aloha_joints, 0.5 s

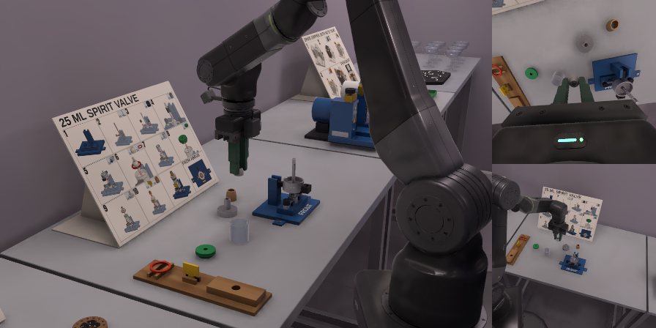R joints 40 35 86 0 59 -9, 394 -367 143, 1 0 -100, -53 -85 0, 20. Torso joints 455. Base. Camera 350 811 578, 2 -94 -34, -100 -2 0
[0.702, 0.613, 1.498, 0.005, 1.025, -0.149, 0.18, 0.455, 0.000, 0.000, 0.000]

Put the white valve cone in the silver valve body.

[0.933, 0.554, 1.474, 0.002, 1.106, -0.459, 0.00, 0.455, 0.000, 0.000, 0.000]
